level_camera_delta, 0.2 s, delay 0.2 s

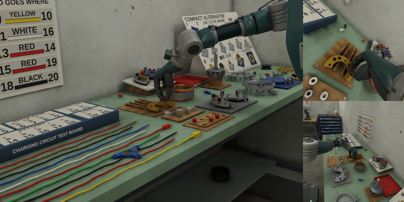R 35 334 1265, 1 100 0, -78 1 63, 5, tips 15 36 125, 24 54 125, 6 57 126, -10 43 56, -22 42 51. Base. Camera 368, -1 27 96, 100 4 0

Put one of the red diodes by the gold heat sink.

R500501500500500500505t500497500i500503500m500503500r500500500l500500500 B500500500
